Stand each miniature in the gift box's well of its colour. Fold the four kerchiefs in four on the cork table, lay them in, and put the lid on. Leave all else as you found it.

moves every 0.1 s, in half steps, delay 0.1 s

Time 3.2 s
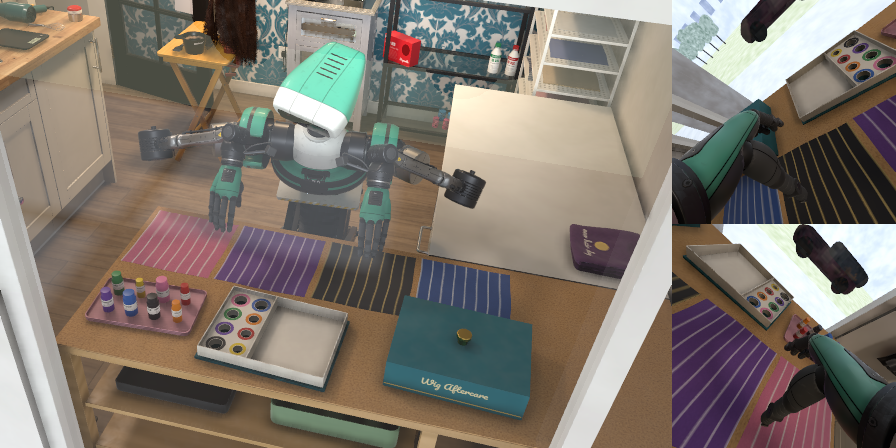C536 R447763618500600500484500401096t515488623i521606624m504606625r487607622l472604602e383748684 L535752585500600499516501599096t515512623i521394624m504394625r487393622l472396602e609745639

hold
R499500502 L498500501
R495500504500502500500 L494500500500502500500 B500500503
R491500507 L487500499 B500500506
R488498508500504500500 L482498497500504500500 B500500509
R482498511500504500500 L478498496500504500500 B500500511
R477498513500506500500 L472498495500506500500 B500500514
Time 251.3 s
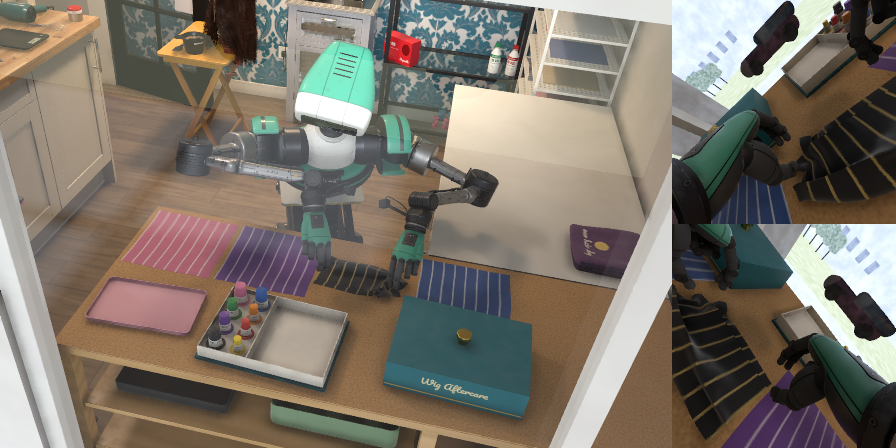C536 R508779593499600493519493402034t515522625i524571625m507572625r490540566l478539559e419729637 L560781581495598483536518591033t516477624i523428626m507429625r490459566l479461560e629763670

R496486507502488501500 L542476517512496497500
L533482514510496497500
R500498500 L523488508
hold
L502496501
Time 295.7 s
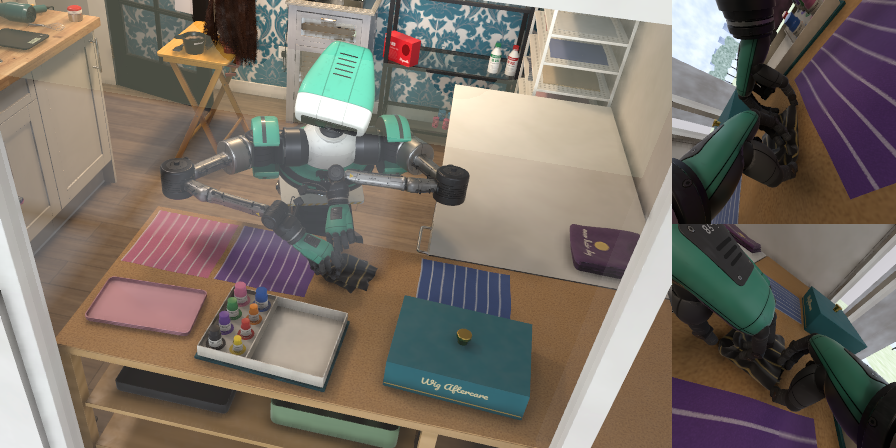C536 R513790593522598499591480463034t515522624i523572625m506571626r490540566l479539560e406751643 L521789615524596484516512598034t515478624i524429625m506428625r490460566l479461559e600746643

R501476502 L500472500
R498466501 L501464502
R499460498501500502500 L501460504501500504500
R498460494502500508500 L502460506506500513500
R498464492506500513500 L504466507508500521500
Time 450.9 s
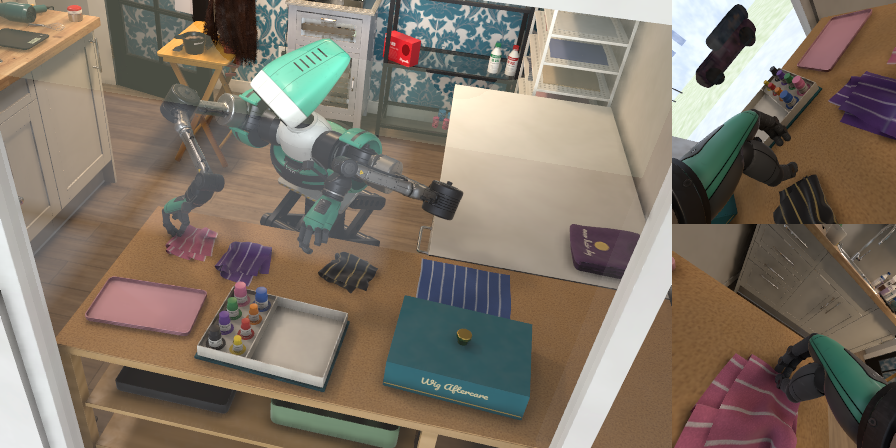C536 R404792634499600500405499533000t516542622i523555624m506555623r490540560l479540554e399724703 L502764592500600500556500583033t515477625i524429625m506429625r490460566l478461559e593751630

Rt500502500m500499500r500501498l500500498
Rt500501500i500499500r500501498l500501498
Rt500499500m500499500l500501499
Rt500503499i500497500m500497500r500501500l500501501
Rt501510496i499494498m500494498
Rt501514494i499493497m499493497l501500500
Rt501515494i498493497m499493497r499501499l500500499
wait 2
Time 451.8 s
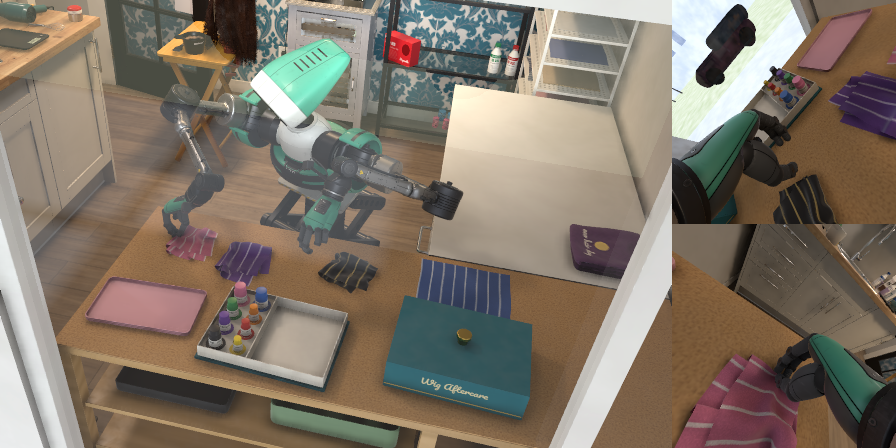C536 R404792634499600500406499533000t516542622i523553624m506552624r490542557l478541552e399724703 L502764592500600500556500583033t515477625i524429625m506429625r490460566l478461559e593751630

Rr500501499
R500496500
R502488499
R506478498
R508470498
R508466498
R508466498
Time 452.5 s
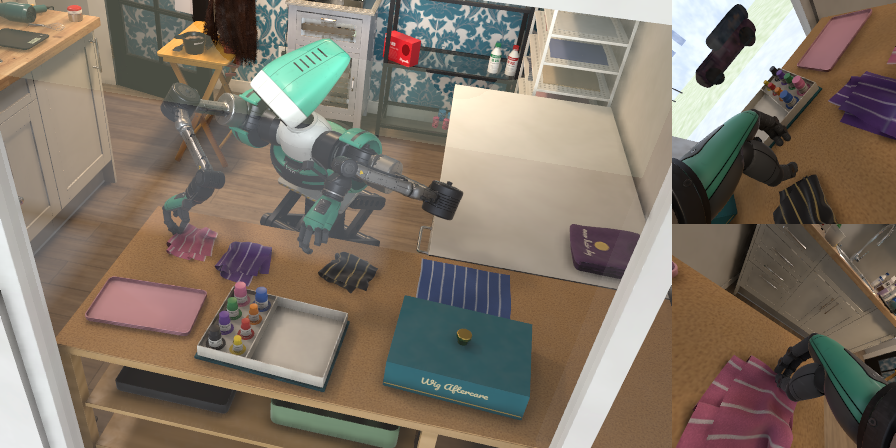C536 R405789634499600500406499533000t516542622i523554624m506552624r490543556l478541551e400722703 L502764592500600500556500583033t515477625i524429625m506429625r490460566l478461559e593751630

R508468498e511482501
R508470498e514474505
R506474498e515476502
R504482501e513480501
R502490501e508488500
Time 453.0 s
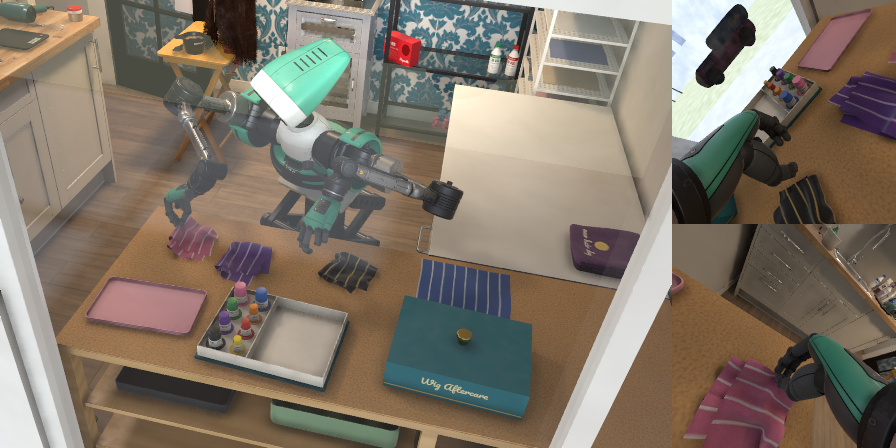C536 R407781633499600500405499533000t516542622i523554624m506552624r490543556l478541551e403718704 L502764592500600500556500583033t515477625i524429625m506429625r490460566l478461559e593750631

Re506490500
hold
R500500500
hold
hold
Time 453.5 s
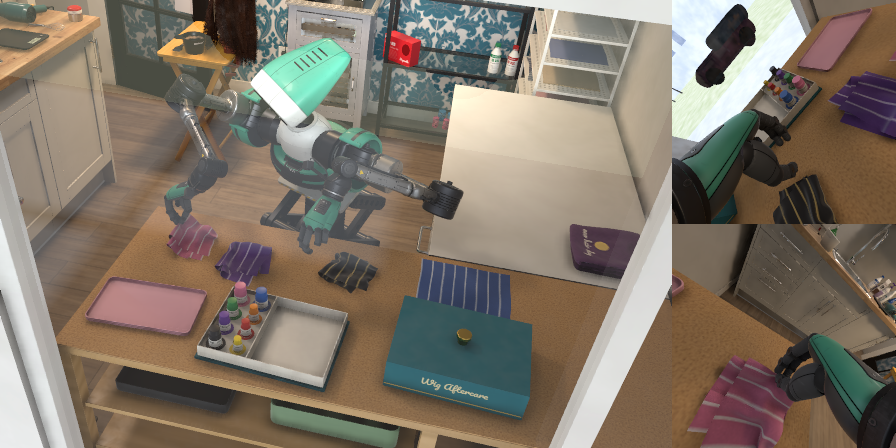C536 R407780633499600500406499533000t516542622i523554624m506552624r490543556l478541551e404716704 L502764592500600500556500583033t515477625i524429625m506429625r490460566l478461559e593750631

R508488498
R515476494
R524464489500498500500
R530456488
R534450487499496498500
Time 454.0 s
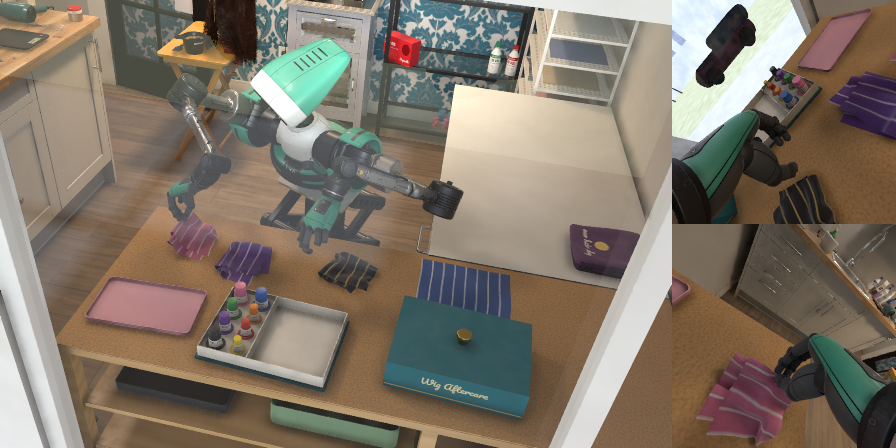C536 R411775632499600500405499532000t516542622i523554624m506552624r490543556l478541551e406715703 L502764592500600500556500583033t515477625i524429625m506429625r490460566l478461559e593750631

R534450487499496498500
R528452482500494500500
R521454478501490502500
R511458474501480502500e522484496
R505464472499470502500
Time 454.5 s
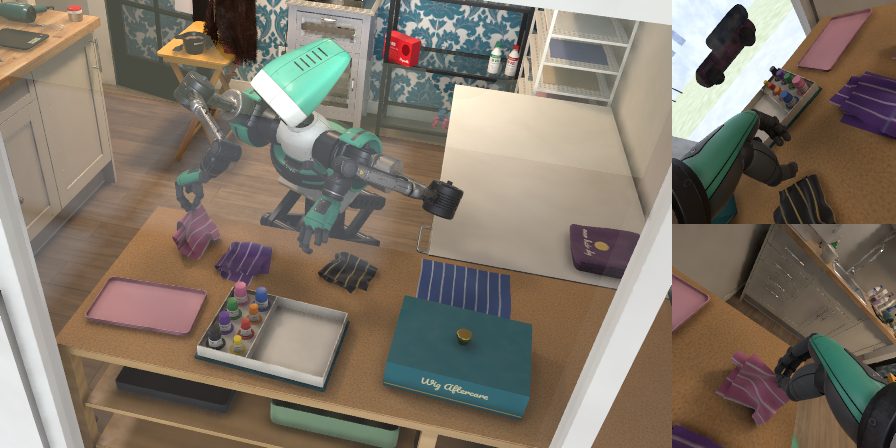C536 R418763627499600501404499526000t516542622i523554624m506552624r490543556l478541551e411712700 L502764592500600500556500583033t515477625i524429625m506429625r490460566l478461559e593750631

R498470471499466502500
R493476469499466502500
R487478462501466502500
R487482460499466504500
R488488466499466504500
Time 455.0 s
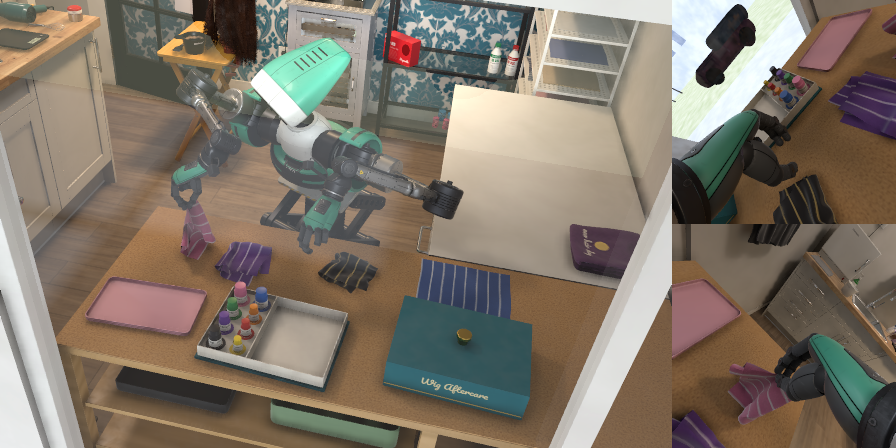C536 R416756619497600500400497498000t516542622i523554624m506552624r490543556l478541551e413710700 L502764592500600500556500583033t515477625i524429625m506429625r490460566l478461559e593750631

R491492474497466503500
R490496480496466501500e485498513
R490498480496466501500e484498517
R492498477497466503500
R489500476497466503500
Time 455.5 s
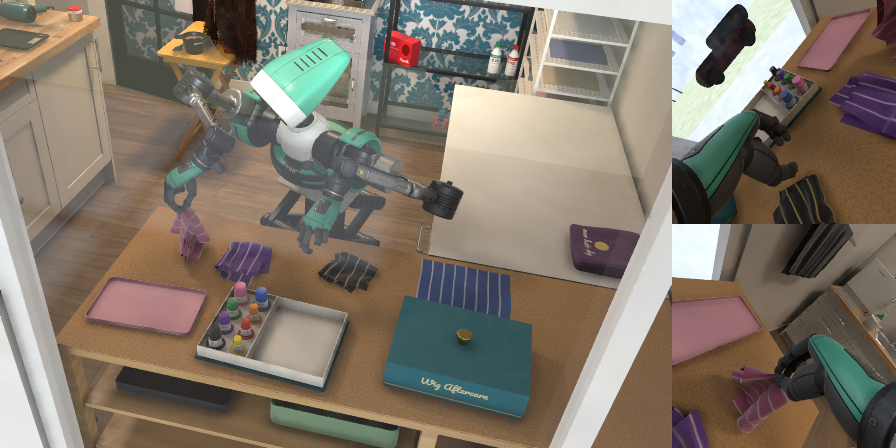C536 R414755612495600498405495469000t515542622i523553624m506552624r490543556l478541551e411710702 L502764592500600500556500583033t515477625i524429625m506429625r490460566l478461559e593750631

R489500474499466502500
R487502475498466501500
R488500472496466501500
R488502472496466501500
R489502474497466503500
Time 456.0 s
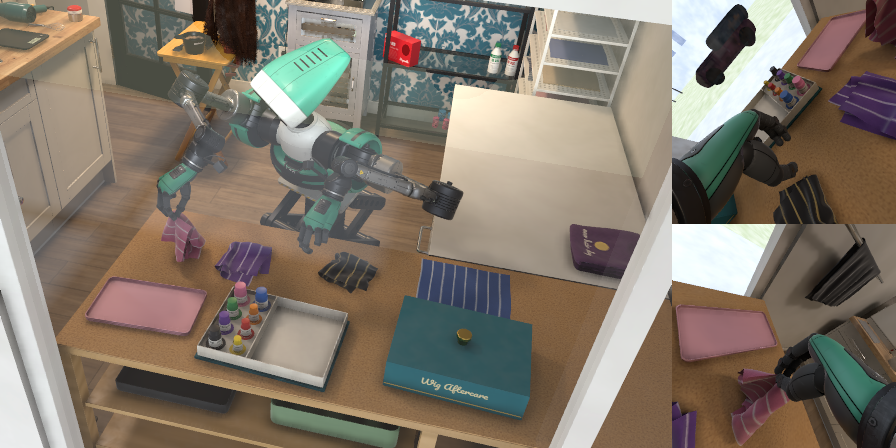C536 R411755605495600495419493442000t515542622i523553624m506552624r490543556l478541551e406713704 L502764592500600500556500583033t515477625i524429625m506429625r490460566l478461559e593751630

R487502475497466503500e484510509
R487502475497466503500
R486500473496466501500
R488502472496466501500
R488502472496466501500
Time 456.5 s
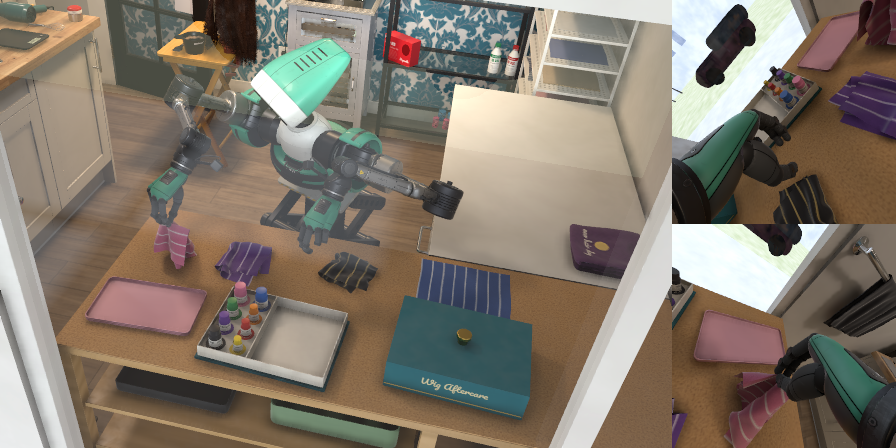C536 R407756598495599491439490421000t515542622i523553624m506552624r490543556l478541551e402716705 L502764592500600500556500583033t515477625i524429625m506429625r490460566l478461559e593750631

R486502473497466503500
R487500475497466503500
R487502475499466502500
R489500474498466501500
R489502474496470501500
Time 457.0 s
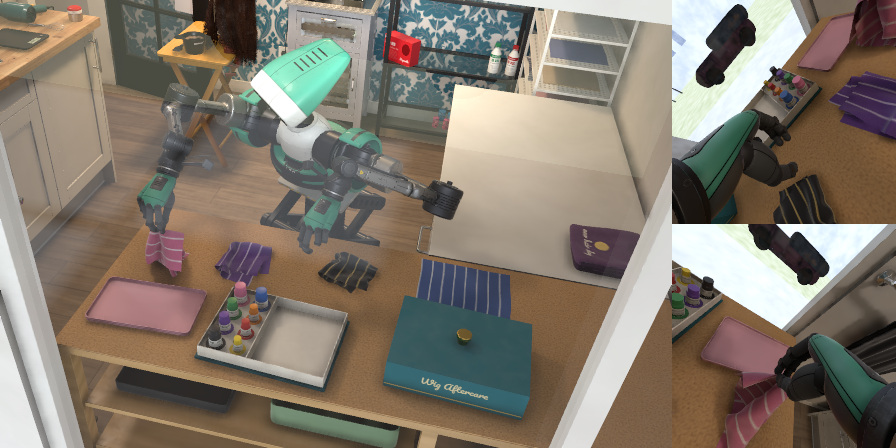C536 R404756591496599489465488407000t515543622i523553624m506552624r490543556l478541551e399723704 L502764592500600500556500583033t515477625i524429625m506429625r490460566l478461559e593750631

R490502478496474501500
R491500484498480501500
R495498489498484501500e503506495
R496500495
hold
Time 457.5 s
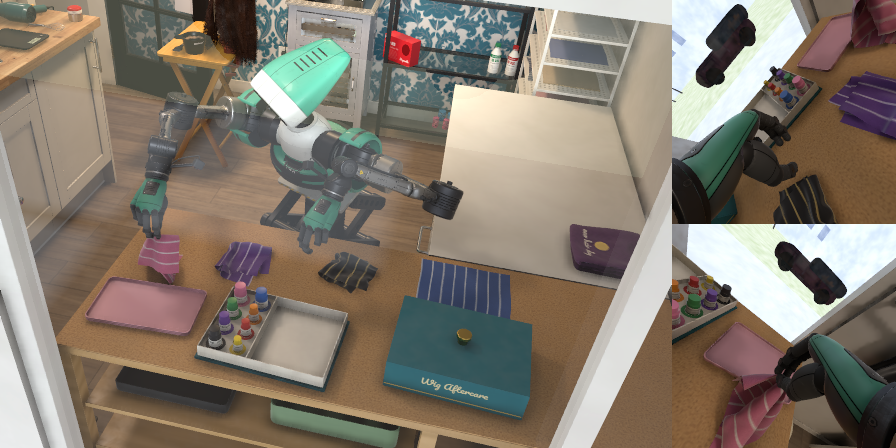C536 R402757586498599486484486402000t515543622i523553624m506552624r490543556l478541551e399728700 L502764592500600500556500583033t515477625i524429625m506429625r490460566l478461559e593750631

hold
hold
hold
hold
R501498512500506500500
R501500525502512499500
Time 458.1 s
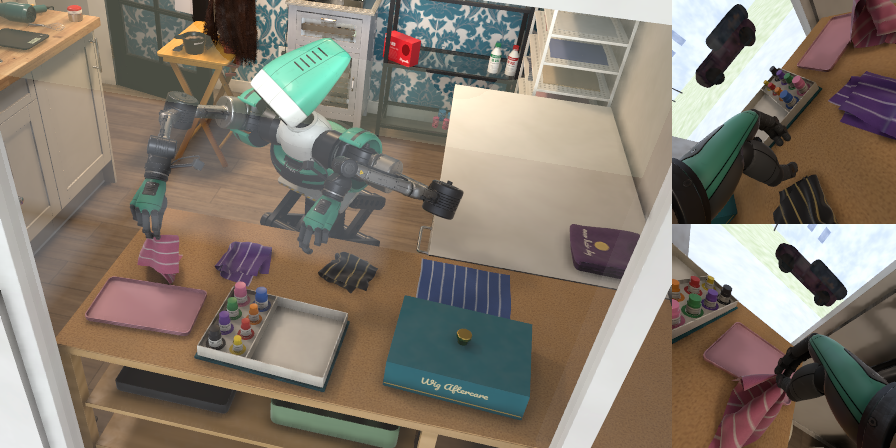C536 R402757586498599486484486402000t515543622i523553624m506552624r490543556l478541551e399727701 L502764592500600500556500583033t515477625i524429625m506429625r490460566l478461559e593750631

R501500539502520499500
R499502548504524499500
R498504552504526499500
R498508552504526499500
R495514549504526499500
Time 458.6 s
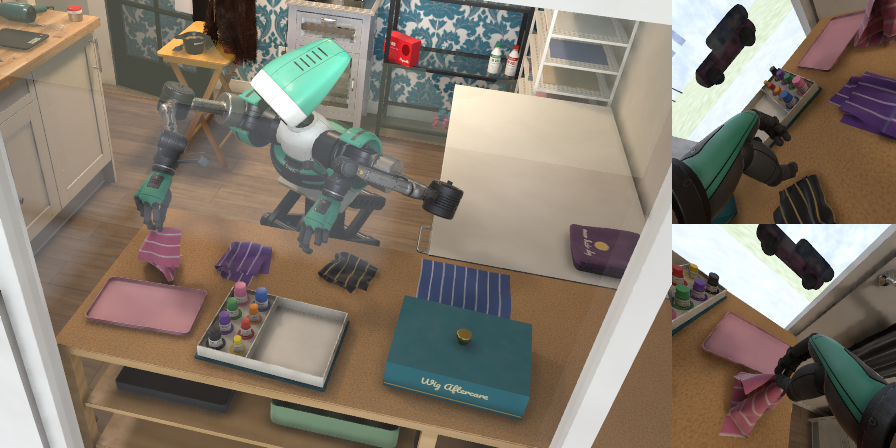C536 R402758597496599488466488407000t515543622i523553624m506552624r490543556l478541551e395723708 L502764592500600500556500583033t515477625i524429625m506429625r490460566l478461559e593750631

R492520548504524499500e490484530
R489526544504522499500e490488530
R489528542502522499500e489492528
R488530541502520499500e489498522
R488530541502520499500
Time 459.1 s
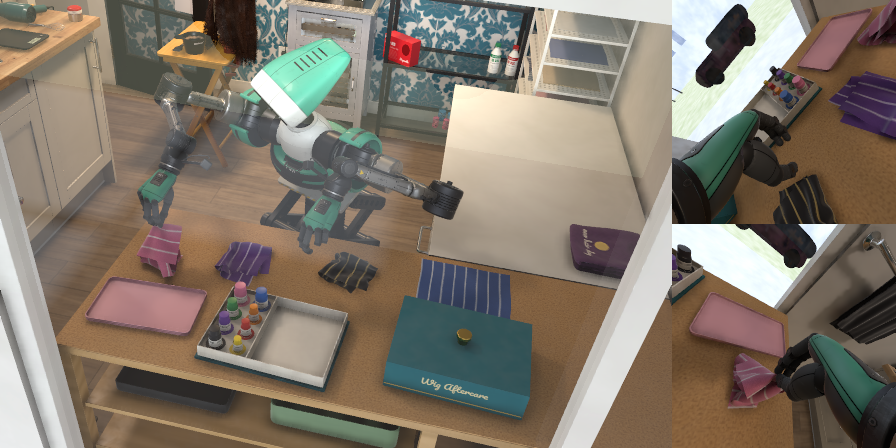C536 R399764608495599491447489416000t515543622i523553624m506552624r490543556l478541551e392720716 L502764592500600500556500583033t515477625i524429625m506429625r490460566l478461559e593750631

R486532541502520499500m500494497
R488532541502520499500
R488532541502520499500
R488532539502520499500
R488532539502520499500
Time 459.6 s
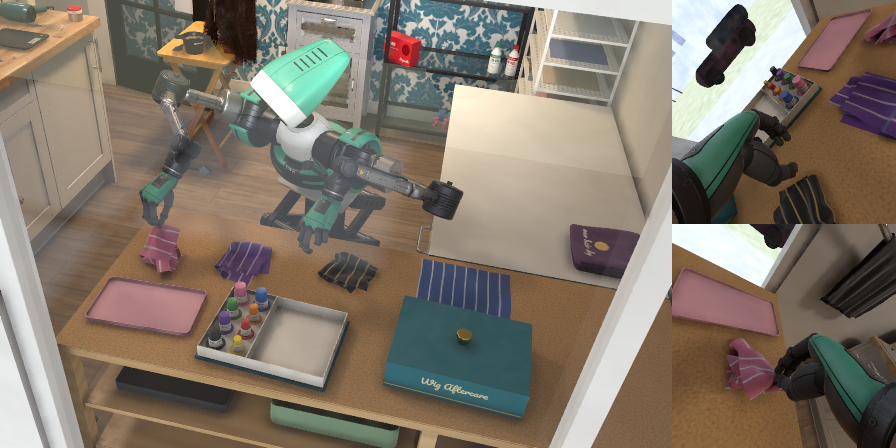C536 R396772618494600493434490426000t515543622i523553624m506552624r490543556l478541551e389721722 L502764592500600500556500583033t515477625i524429625m506429625r490460566l478461559e593750630

R490534540502518499500e493500519
R490532540502518499500
R490530540500518500500
R490534540500518500500
R492534540500518500500
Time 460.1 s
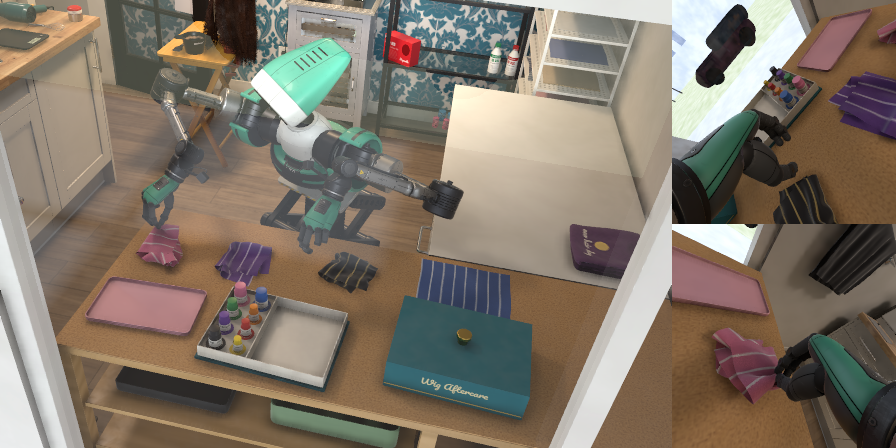C536 R393780628493600494422491438000t515543622i523553624m506552624r490543556l478541551e387722727 L502764592500600500556500583033t515477625i524429625m506429625r490460566l478461559e593750631

R493532535502518499500
R494526531502516499500
R494520524502512499500
R497514518500508500500
R498508509
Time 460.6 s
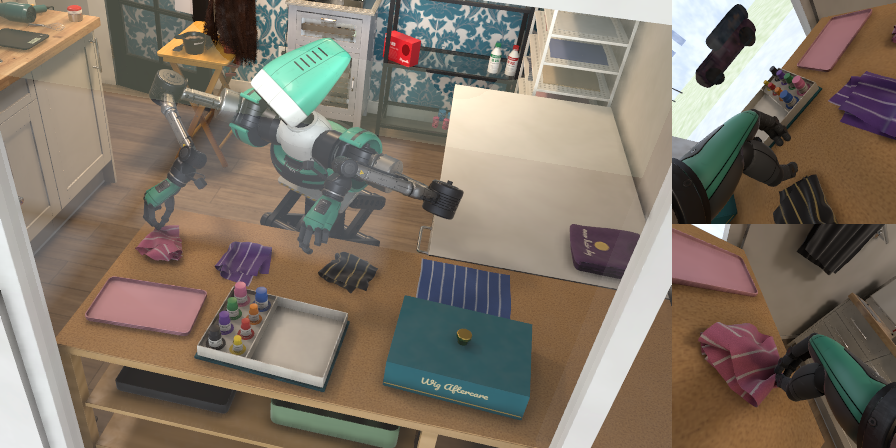C536 R392787636493600495415491448000t516543622i523553624m506552624r490543556l478541551e385724730 L502764592500600500556500583033t515477625i524429625m506429625r490460566l478461559e593750631

hold
hold
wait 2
R505482495501498502500e506484500
R506464486499494502500
R511442474497490505500
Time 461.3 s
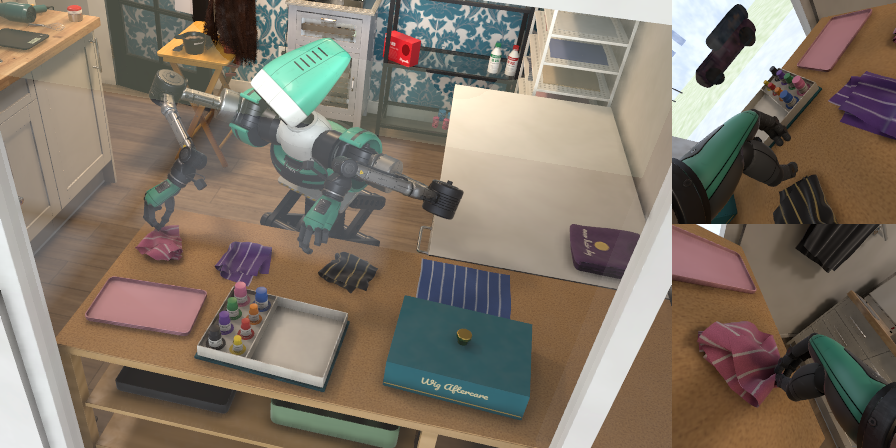C536 R392787636492600495415491449000t516543622i523553624m506552624r490543556l478541551e385724730 L502764592500600500556500583033t515477625i524429625m506429625r490460566l478461559e593750631

R514430469495488505500
R516422467496488507500
R514422467494488508500e516474491
R513420472492486508500e516472498
R514420475490484509500e514474505
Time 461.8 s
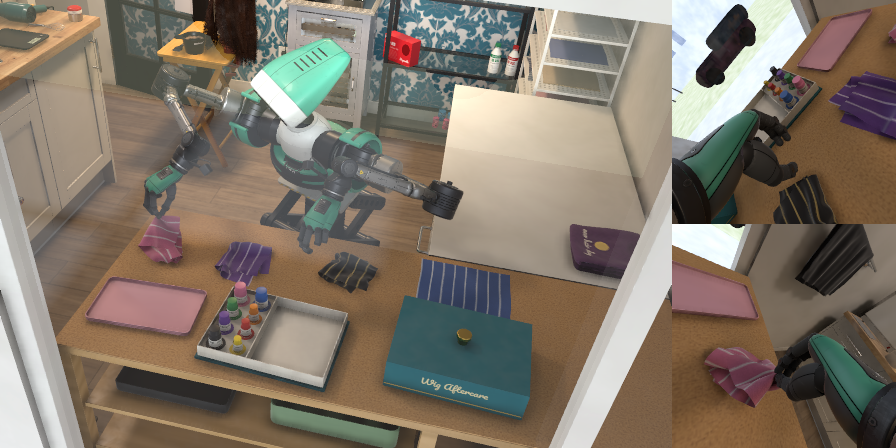C536 R395770629488599491420485441000t516543622i523553624m506552624r490543556l478541551e388718728 L502764592500600500556500583033t515477625i524429625m506429625r490460566l478461559e593750630

R512416482489482511500e510478512
R509418487487482512500e505482519
R506414492485482513500e504484524
R508416492485482514500e497496519
R508416492485482514500e494506514
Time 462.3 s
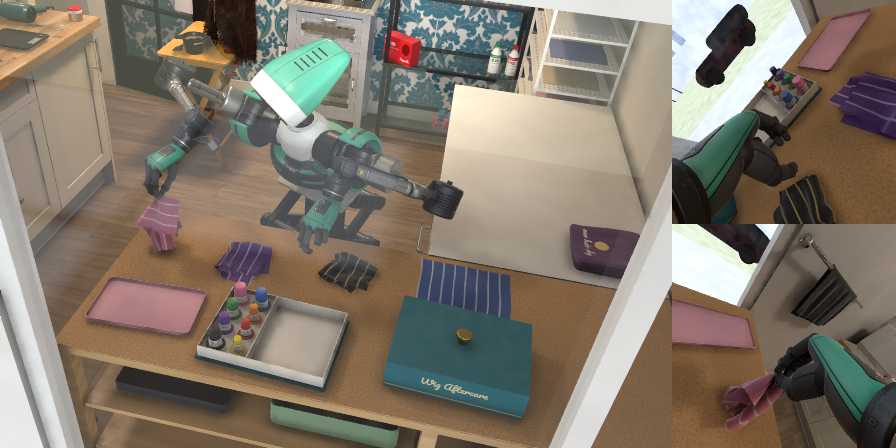C536 R397749624481596479432472432000t515543622i523553624m506552624r490543556l478541551e391713731 L502764592500600500556500583033t515477625i524429625m506429625r490460566l478461559e593750631

R507418490485482513500
R504426493485484513500
R507432494487484512500
R505448496490488509500
R503464497493492506500i499493498
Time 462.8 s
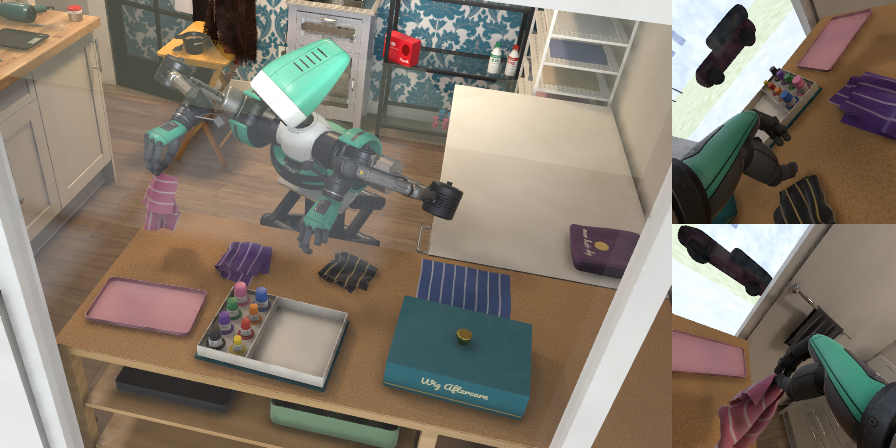C536 R399730621474590465447456428000t515542622i523553624m506552624r490543556l478541551e390713734 L502764592500600500556500583033t515477625i524429625m506429625r490460566l478461559e593751630

R501482498
hold
R500498500i499493497
Rt502514494m500493497
hold
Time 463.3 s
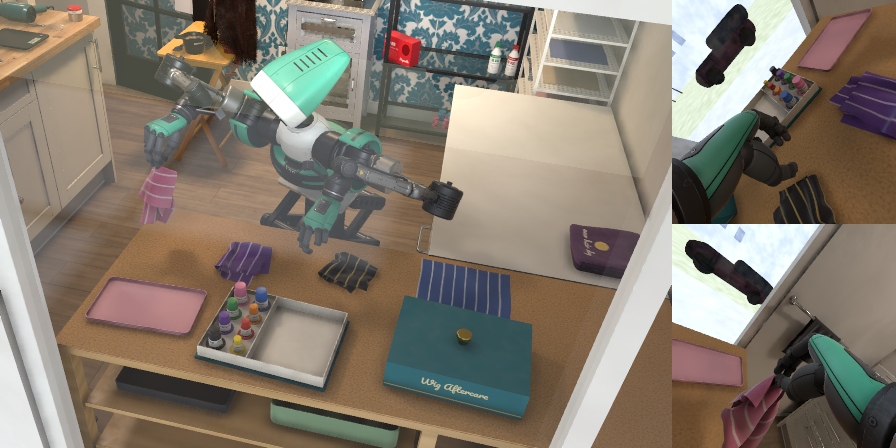C536 R399725620473588461450453427000t515542622i523552624m506552624r490543556l478541551e390712735 L502764592500600500556500583033t515477625i524429625m506429625r490460566l478461559e593751630

hold
hold
Rt501515494
hold
hold
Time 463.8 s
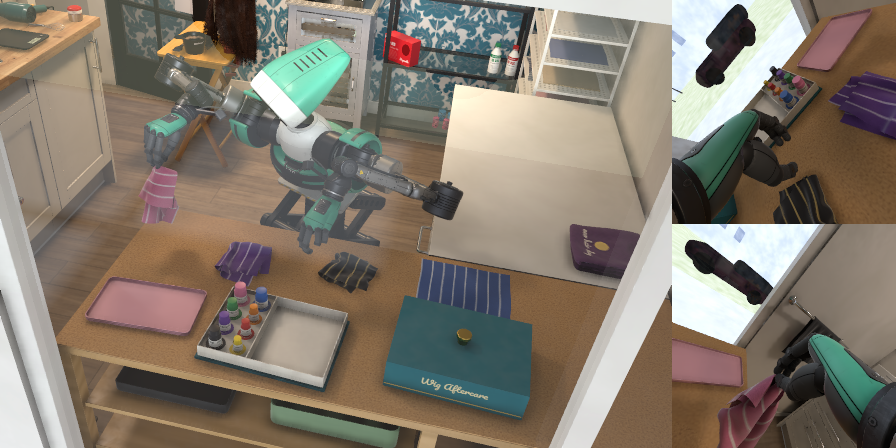C536 R399725620473588461450453427000t516542622i524552624m507552624r490543556l478541551e390712735 L502764592500600500556500583033t515477625i524429625m506429625r490460566l478461559e593751630

hold
hold
hold
hold
hold
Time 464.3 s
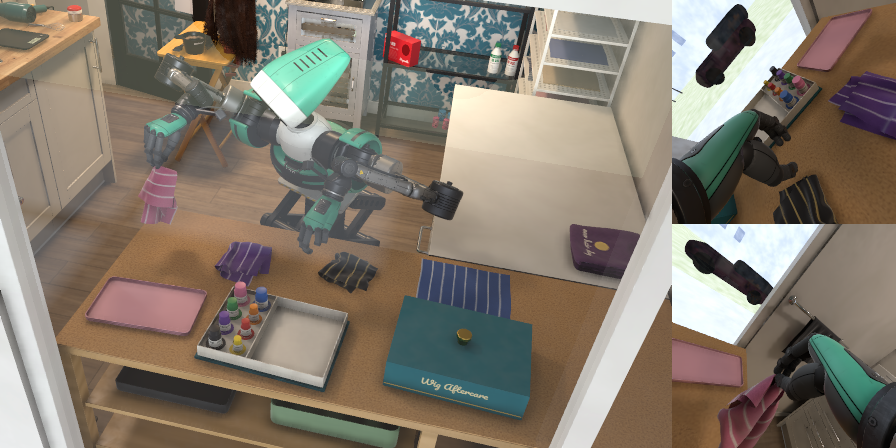C536 R399725620473588461450453427000t516542623i524552624m507552624r490543556l478541551e390712735 L502764592500600500556500583033t515477625i524429625m506429625r490460566l478461559e593751630

hold
hold
hold
hold
hold
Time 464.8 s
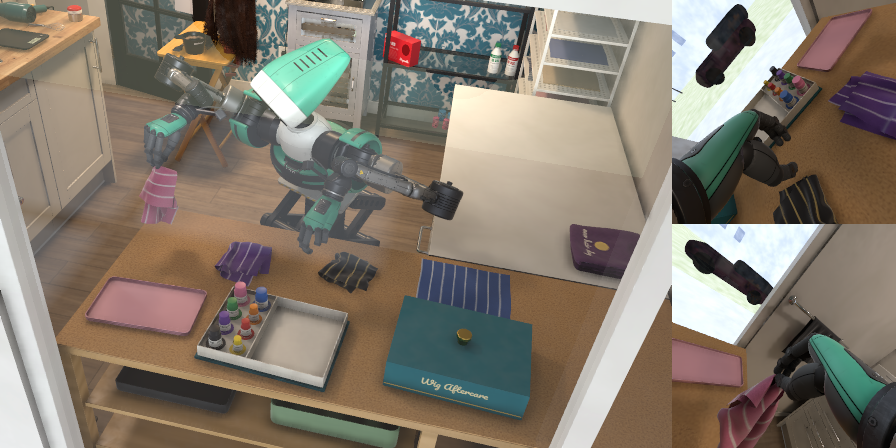C536 R399725620473588461450453427000t516542623i524552624m507552624r490543556l478541551e390712735 L502764592500600500556500583033t515477625i524429625m506429625r490460566l478461559e593751630

hold
R500498500500498500500 L498498501t500501500i500499500m500499500
R500496500500496500500 L485496504504500505500t500506500i500494500m500494500
R501494502498492501500 L467494507510502512500t500508500i500492500m500492500
R499490502498486501500 L446490509516502520500
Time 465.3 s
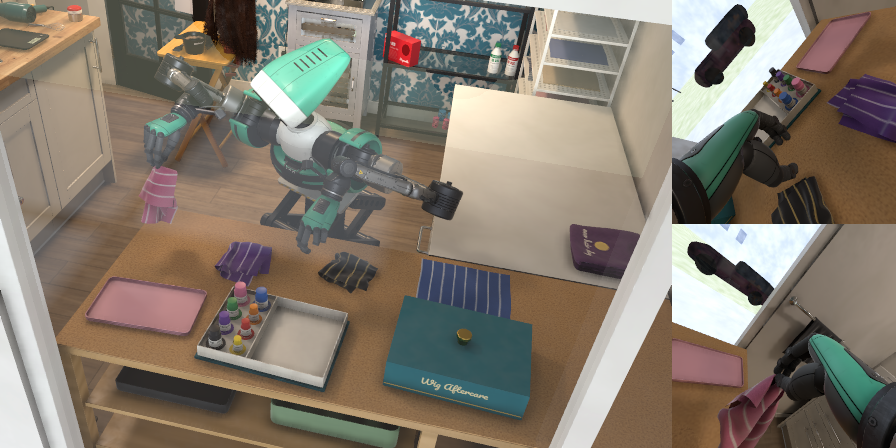C536 R399725620474588461452453426000t516542623i524552624m507552624r490543556l478541551e390713735 L500763593497600502556500583040t515481625i524425625m506425625r490460566l478461559e592750630

R499488502498482501500 L432488510518504526500
R498486501498480501500 L425488513520504528500
R498486501498480501500 L425488515521504530500
R500486500498480501500 L425488515521502530500
R499486502498480501500 L425488515521502530500
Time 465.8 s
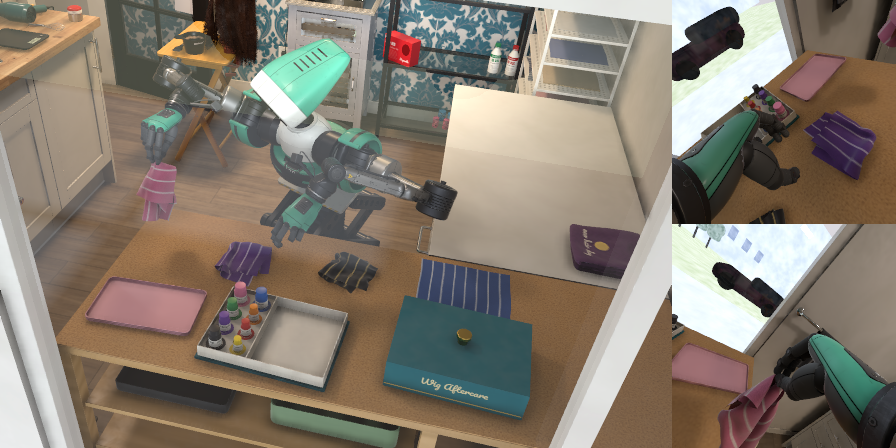C536 R399722620480587456464452420000t516542623i524552624m507552624r490543556l478541551e388715738 L482761597476595519559499580049t515485625i524421625m506421625r490460566l479461559e587747625

R501486502498480501500 L425488515521504530500
R499486502498482501500 L425490513521504530500e475490484
R499486502498482501500 L425490513521502530500e475490484
R499486502498480501500 L425490513521502530500e474492480
R498488501498480499500 L427494514521504530500e472496481
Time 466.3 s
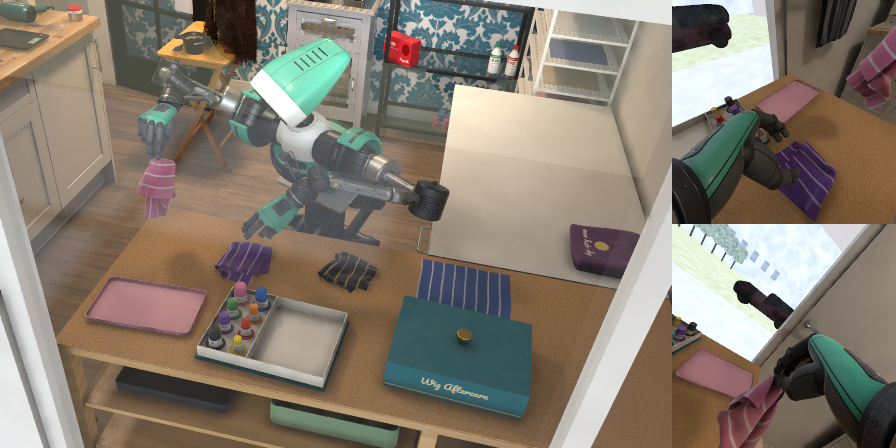C536 R399718621487587452478450416000t515542622i524552624m507552624r490543556l478541551e386718741 L462758601455582536562499578049t515485625i524421625m506421625r490460566l479461559e580744620

R498488501498480499500 L427498512523504529500e469498479
R498486501498482501500 L427502514523502529500e470500481
R499486502498480501500 L427504514523502529500
R498484501498480501500 L428504516523502529500
R498488501498480499500 L428506516524504527500
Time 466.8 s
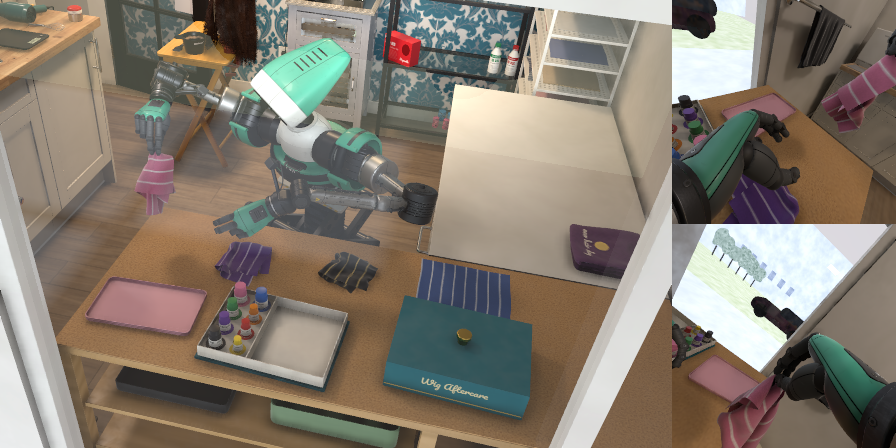C536 R399715621495586449493449414000t515542622i524552624m507552624r490543556l478541551e384721742 L443757605440561552565500576049t515485625i524421625m506421625r490460566l479461559e572744615

R498488501498482499500 L428508516524504527500
R498488501498482501500 L427508514524502527500
R498486501500482500500 L427506514523502529500
R500486500498480501500 L428506516522502527500
R500488500498482499500 L433508514522502525500
